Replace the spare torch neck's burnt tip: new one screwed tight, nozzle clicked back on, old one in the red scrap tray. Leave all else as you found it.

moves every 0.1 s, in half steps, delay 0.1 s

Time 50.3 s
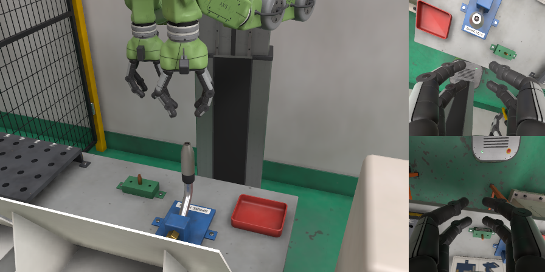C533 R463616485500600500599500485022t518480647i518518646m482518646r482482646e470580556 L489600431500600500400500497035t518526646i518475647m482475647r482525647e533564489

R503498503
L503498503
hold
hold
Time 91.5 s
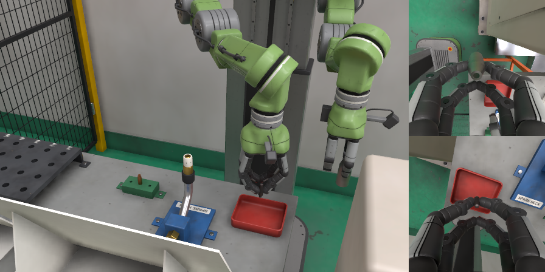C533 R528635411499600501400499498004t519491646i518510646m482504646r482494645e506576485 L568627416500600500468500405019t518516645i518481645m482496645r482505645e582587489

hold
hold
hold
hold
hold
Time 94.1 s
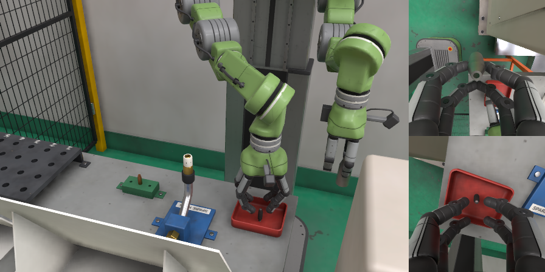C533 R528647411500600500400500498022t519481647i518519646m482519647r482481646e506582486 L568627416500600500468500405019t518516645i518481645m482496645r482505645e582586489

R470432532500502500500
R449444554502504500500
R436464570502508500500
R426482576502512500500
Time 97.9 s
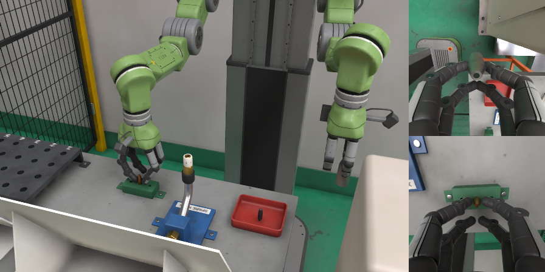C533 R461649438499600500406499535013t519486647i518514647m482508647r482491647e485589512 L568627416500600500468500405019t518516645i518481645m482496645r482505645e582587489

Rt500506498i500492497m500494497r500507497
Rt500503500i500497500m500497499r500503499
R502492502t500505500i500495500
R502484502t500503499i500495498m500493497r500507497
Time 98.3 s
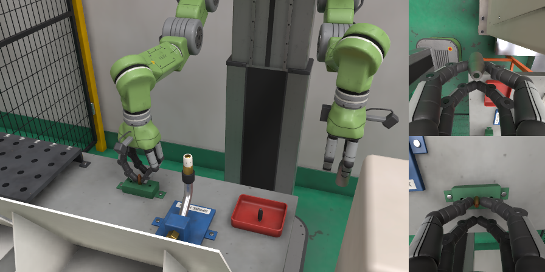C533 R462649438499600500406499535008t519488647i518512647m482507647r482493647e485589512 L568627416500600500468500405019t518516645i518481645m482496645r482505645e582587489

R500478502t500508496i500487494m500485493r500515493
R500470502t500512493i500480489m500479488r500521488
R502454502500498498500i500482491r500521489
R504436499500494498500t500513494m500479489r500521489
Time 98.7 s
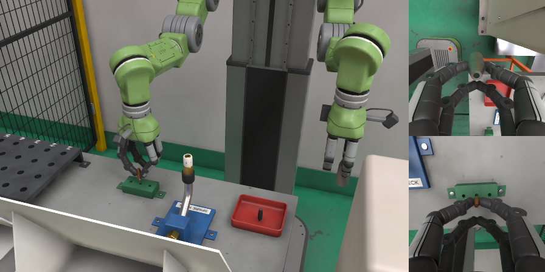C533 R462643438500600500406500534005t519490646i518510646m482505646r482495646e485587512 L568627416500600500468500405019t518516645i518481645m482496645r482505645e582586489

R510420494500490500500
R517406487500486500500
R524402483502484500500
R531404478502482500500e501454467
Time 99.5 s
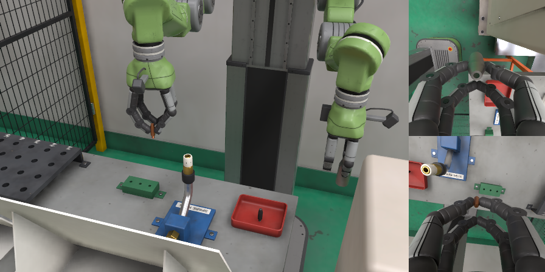C533 R474607428499600500401499512004t519490646i518510646m482505646r482495646e486570502 L568627416500600500468500405019t518516645i518481645m482496645r482505645e582586489

R566492451500484500500
R559500455500486500500e519484461 Le500502498
R544502467498490500500e514484472
R529500480496494499500e510494482
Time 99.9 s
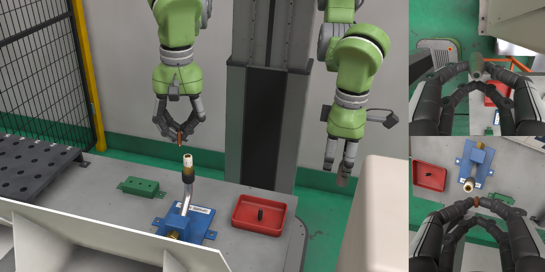C533 R488606417500600501400500499004t518490646i518510646m482505646r482495646e490565492 L568627416500600500468500405019t518516645i518481645m482496645r482505645e582586489

R514500493e504502491
Re501502496
hold
hold
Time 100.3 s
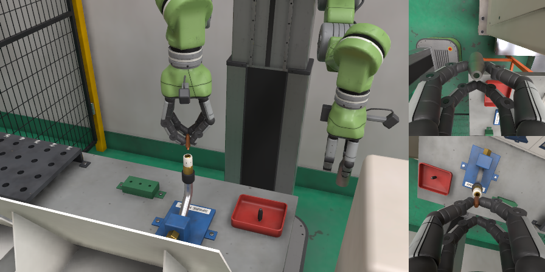C533 R490606415500600500400500498005t518490646i518510646m482505646r482495646e491564490 L568627416500600500468500405019t518516645i518481645m482496645r482505645e582586489

hold
hold
R500506502t500514493i500480490m500477487r500523487
R497512503r500524487
R497514503500498498500m500476487
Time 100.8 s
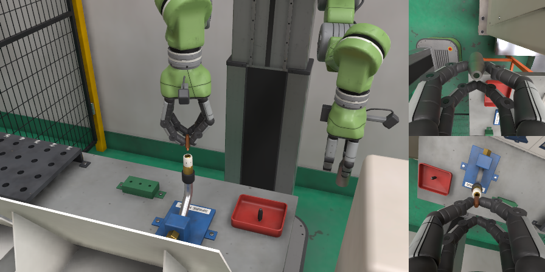C533 R490607415500600500400500498004t518490646i518510646m482505646r482495646e491565490 L568627416500600500468500405019t518516645i518481645m482496645r482505645e582586489

R497512503
R500508502
R502506502
R502506502
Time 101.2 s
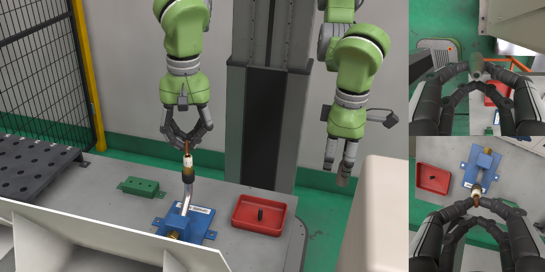C533 R490610415501600500400501497004t518490646i518510645m482505647r482495646e491566490 L568627416500600500468500405019t518516645i518481645m482496645r482505645e582586489

R499506504
R499504504
R500504502500504500500
R503504503500524500500
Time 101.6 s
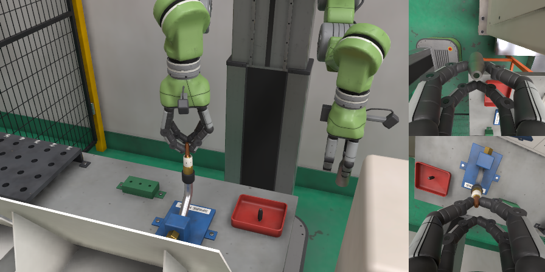C533 R490611415501600500400501497004t518490646i518510645m482505647r482495647e491567490 L568627416500600500468500405019t518516645i518481645m482496645r482505645e582586489

R508504502500550500500
R511504498500578500500
R515502497500600498500e506506491 Le500502498
R514502493500612498500
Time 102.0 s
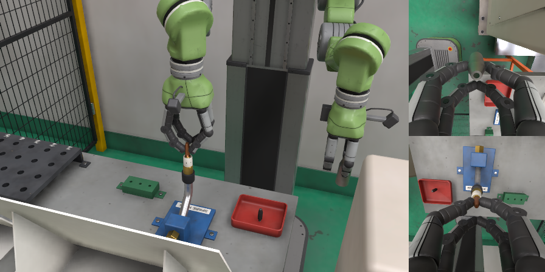C533 R492611415501600499405501532004t518490645i518510645m482505647r482495647e491570489 L568627416500600500468500405019t518516645i518481645m482496645r482505645e582586489

R512504490500614500500
R509504488500612500500e505512479
R505502485500614500500e502504480
R501502486500614498500e500500480
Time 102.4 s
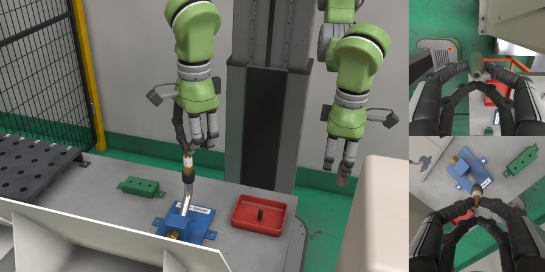C533 R494611412500600499462501592004t518490645i518510645m482505647r482495647e493572487 L568627416500600500468500405019t518516645i518481645m482496645r482505645e582587489

R497502485500612498500e500498482
R493502486500612500500e498502479 Le500498498
R490504488500614500500e498500483
R488502489500614500500
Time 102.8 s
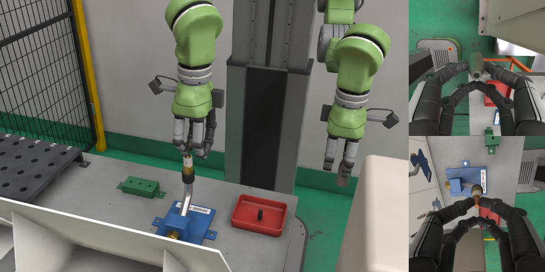C533 R494611408499600499545501589004t518490645i518510645m482505647r482495647e493571483 L568627416500600500468500405019t518516645i518481645m482496645r482505645e582587489

R485502493500612500500e492502488
R482502496498612500500e491500494
R482502500498614500500e491500496
R481502504500612500500e492500498
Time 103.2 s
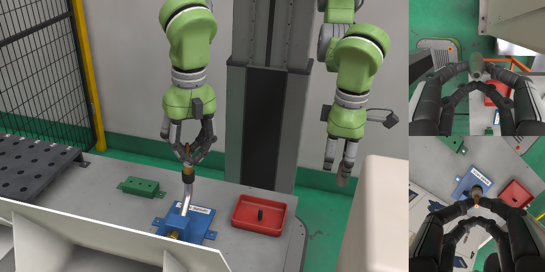C533 R491611406499600500597501524004t518490645i518510645m482505647r482495647e492571480 L568627416500600500468500405019t518516645i518481645m482496645r482505645e582587489

R482502506500612500500e491500502
R483502511500614500500e493502505
R484502515500614500500e492504509
R488502516500614500500e494504509
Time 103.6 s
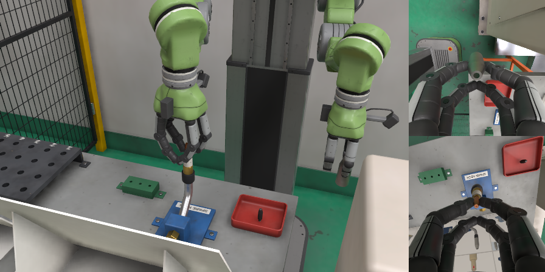C533 R487611406499600501582501442004t518490645i518510645m482505647r482495647e490571480 L568627416500600500468500405019t518516645i518481645m482496645r482505645e582586489

R492502519500612500500e496504511
R495502521500612500500
R498502520500614500500
R504502521500614502500
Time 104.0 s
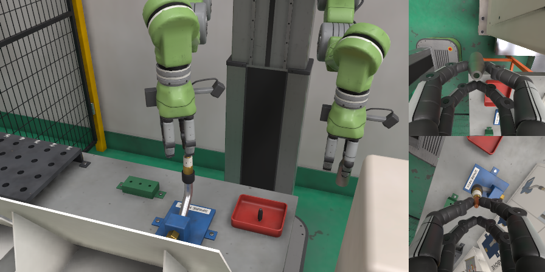C533 R486612410500600501509501400004t518490645i518510645m482505647r482495647e489572483 L568627416500600500468500405019t518516645i518481645m482496645r482505645e582586489

R506502520500608502500
R507502516500588500500
R506502511500564500500
R503502507500534500500
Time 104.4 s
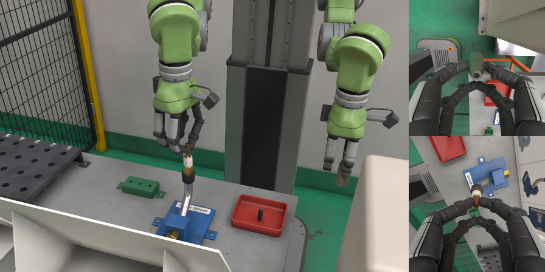C533 R487612413500600500436501423004t518490645i518510645m482505647r482495647e489577485 L568627416500600500468500405019t518516645i518481645m482496645r482505645e582586489

R501502504
Re501472504
R500502502502500500500
hold
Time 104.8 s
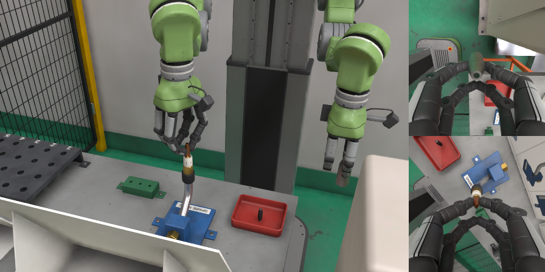C533 R487612414501600500425500433004t518490645i518510645m482505647r482495647e490577486 L568627416500600500468500405019t518516645i518481645m482496645r482505645e582586489

hold
R500500502t500511495i500485493m500482490r500518490
R500498502500494502500t500504498i500495498m500494497r500507497
R498498500500476502500t500499500i500501500m500501500r500499500e500488502 Le500502498
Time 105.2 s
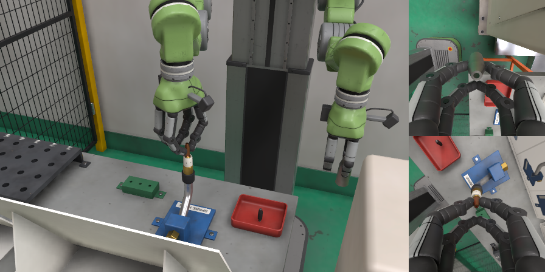C533 R487611414500600501426501433005t518490646i518510645m482505647r482495647e490576485 L568627416500600500468500405019t518516645i518481645m482496645r482505645e582586489

R495498497500454500500t500499500i500501500m500501500r500499500
R493498494500426500500t500498500i500501500m500501500r500498500
R494498490500404500500t500498500i500502500m500502500r500498500
R495498487500394500500t500495500i500505500m500506500r500494500
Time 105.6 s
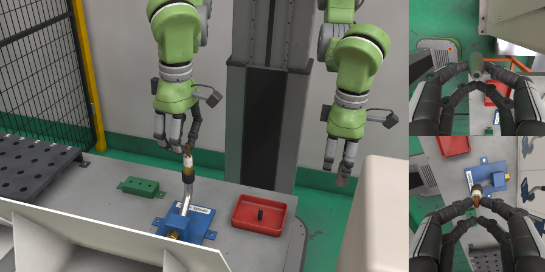C533 R486611412500600501462500408009t518487646i518513646m482507647r482492647e489574485 L568627416500600500468500405019t518516645i518481645m482496645r482505645e582587489

R499498485498392498500i500506500m500509499r500492499
R503498486498394498500t500498501i500504501r500493500
R505498487500394500500i500500501
R509496488500392502500
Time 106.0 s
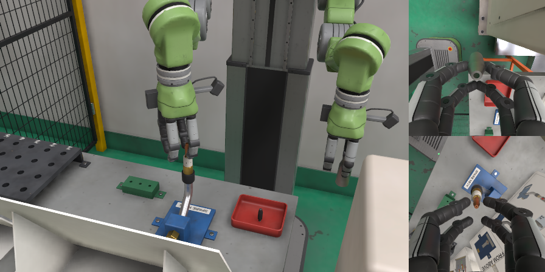C533 R486612408500600500541500409019t518483646i518518646m482515646r482485647e489569483 L568627416500600500468500405019t518516645i518481645m482496645r482505645e582586489

R510498492500392500500r500499500
R513500495500394500500
R515498495498394500500
R516498499498392500500
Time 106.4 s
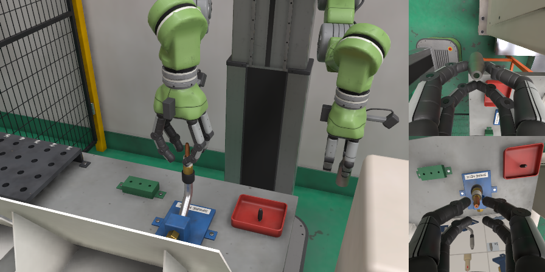C533 R489611406500600501595501468017t518483647i518516647m482517646r482484647e490565481 L568627416500600500468500405019t518516645i518481645m482496645r482505645e582586489

R516498503500392500500
R515498507500394500500
R514498509500394500500
R514500513500392500500
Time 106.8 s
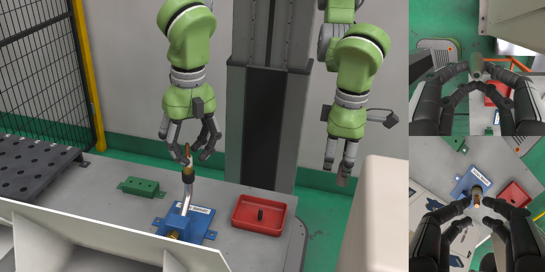C533 R492611406500600500588500548017t518483647i518516647m482517646r482483647e492561482 L568627416500600500468500405019t518516645i518481645m482496645r482505645e582586489

R511498517500392500500e504502509
R508498518500392500500e502508511
R504498519500392500500e502508511
R500498518500392500500e499502512
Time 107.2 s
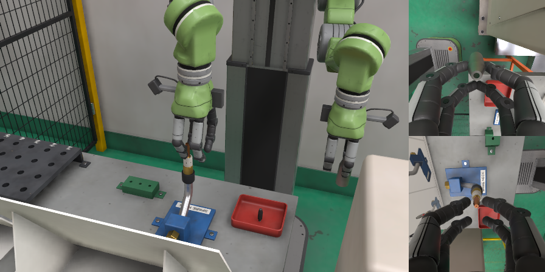C533 R495611409500600500524500597017t518483647i518516647m482517646r482483647e493561485 L568627416500600500468500405019t518516645i518481645m482496645r482505645e582587489

R498500520502394500500e499502512
R494500519502394500500e498506510
R492500517500392500500t500503500i500497500m500498501r500503500e496506511
R489498514500392498500t500505500i500495500m500496501r500505500e494506509
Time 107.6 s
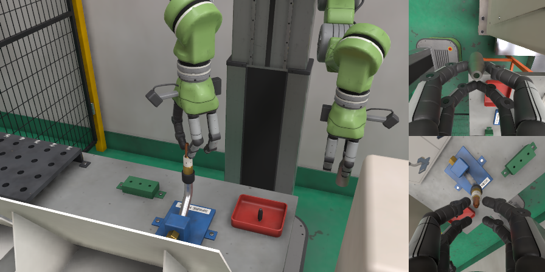C533 R494612413500600500445500584017t518484647i518516647m482517646r482484647e493562489 L568627416500600500468500405019t518516645i518481645m482496645r482505645e582587489

R487498514500396500500t500505500i500495500m500495500r500505500e495504505
R488500510500416500500t500505500i500494500m500494500r500505500e495502503
R490498506500440500500i500494500m500494500r500505500e496498501
R495498505500468500500t500500499i500499500m500494500r500505500
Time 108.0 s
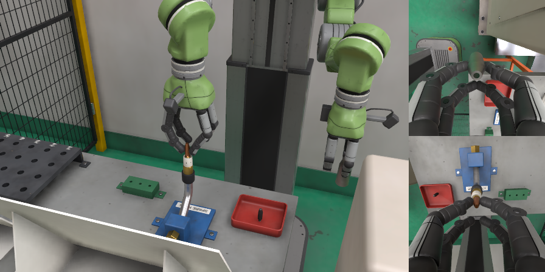C533 R491611415500600500404500529007t518488647i518512647m482511647r482489647e492563491 L568627416500600500468500405019t518516645i518481645m482496645r482505645e582587489

Rt500500499i500500499m500494500r500506500
Rt500507497i500491496m500494497r500506497
R502500502500506500500t500515494i500479490m500484491r500515491
R504500501500524500500t500521490i500470484m500475484r500524484
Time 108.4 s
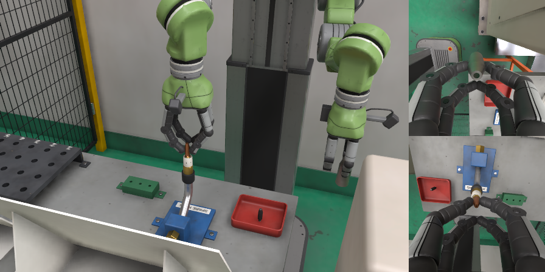C533 R491611415500600500402500521006t518489647i518511647m482506647r482494646e491563491 L568627416500600500468500405019t518516645i518481645m482496645r482505645e582587489

R506498499500546500500t500521489i500469482m500474483r500526484
R509498498500572500500m500475484r500525485
R511498494500596500500e505510487
R512498490500606500500i500470483e503508484
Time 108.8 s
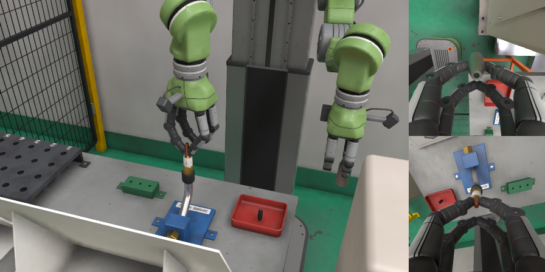C533 R493611414500600500420500560004t518490646i518510647m482505645r482495645e492564490 L568627416500600500468500405019t518516645i518481645m482496645r482505645e582587489

R508498490500606500500
R505498487500606500500
R503498486498608502500
R499498485498608502500
